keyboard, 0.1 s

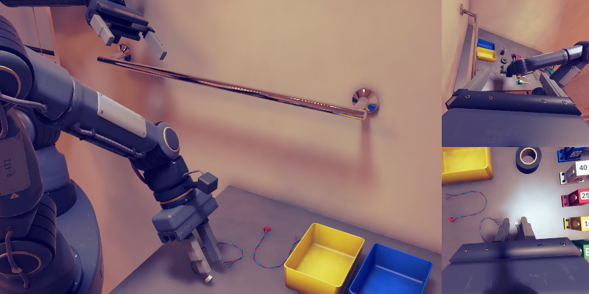R -29 564 633, 40 88 -25, -54 1 -84, 26. L -165 255 884, 49 33 -81, -69 -41 -59, 110. Camera 606, -1 47 88, 100 2 0

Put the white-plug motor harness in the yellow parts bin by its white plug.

R> a2 f2 w1
